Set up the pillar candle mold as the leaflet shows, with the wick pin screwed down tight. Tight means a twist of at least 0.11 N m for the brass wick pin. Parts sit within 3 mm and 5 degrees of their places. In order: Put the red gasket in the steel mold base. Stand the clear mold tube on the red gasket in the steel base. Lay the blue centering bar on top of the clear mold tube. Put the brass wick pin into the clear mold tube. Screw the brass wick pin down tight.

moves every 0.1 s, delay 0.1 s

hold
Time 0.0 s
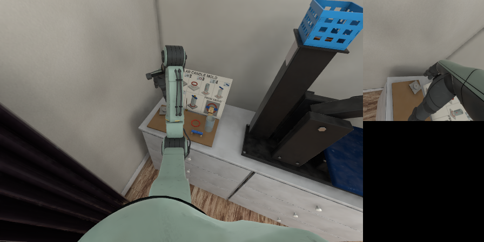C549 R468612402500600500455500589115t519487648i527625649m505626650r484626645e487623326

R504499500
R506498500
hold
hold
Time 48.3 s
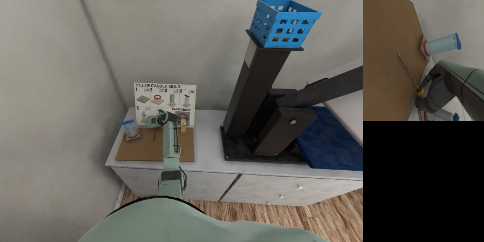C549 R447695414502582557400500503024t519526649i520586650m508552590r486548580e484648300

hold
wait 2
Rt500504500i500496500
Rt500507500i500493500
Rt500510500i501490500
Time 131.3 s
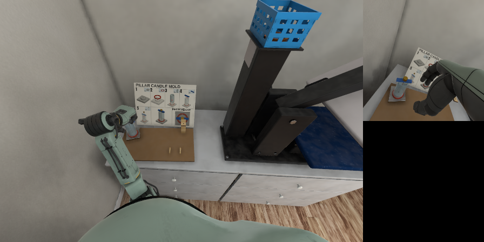C549 R423637369489597521524482595060t519517649i531595650m508596650r486548580e459653283

hold
hold
hold
hold
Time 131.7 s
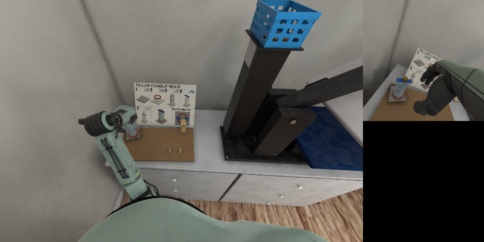C549 R423637369489597521524482595060t519517649i531595650m508596650r486548580e459653283

done
